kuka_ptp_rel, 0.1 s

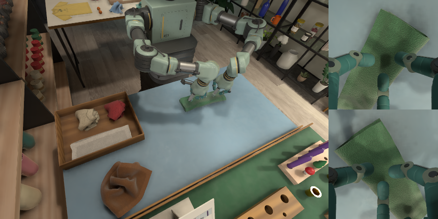R joints 94 16 -99 84 -107 104 99, 490 -37 61, -20 2 -98, -41 91 10, 22, tips 0 -23 142, 15 8 140, -15 9 140. L joints 97 22 -104 84 -106 104 81, 506 110 60, -20 2 -98, 58 81 -10, 31, tips 0 26 143, 19 -11 141, -19 -11 141. Torso joints 286. Base. Camera 942 -475 742, -52 29 -81, 42 91 6

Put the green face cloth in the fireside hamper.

R: PTP_REL {A1 -0.01, A2 -0.02, A3 -0.01, A4 -0.06, A5 0.02, A6 0.00, A7 -0.04}
R: GRIP(40.1)
R: SET_thumb({thumb_x 0.0, thumb_y 4.1, thumb_z -0.2})
R: SET_middle({middle_x 0.8, middle_y -1.2, middle_z 0.2})
L: PTP_REL {A1 -0.02, A2 -0.02, A3 0.00, A4 -0.06, A5 0.01, A6 0.01, A7 -0.05}
L: GRIP(17.3)
L: SET_thumb({thumb_x 0.0, thumb_y 27.4, thumb_z 13.3})
L: SET_index({index_x 32.6, index_y -18.8, index_z 20.1})
L: SET_middle({middle_x -30.4, middle_y -18.7, middle_z 20.1})
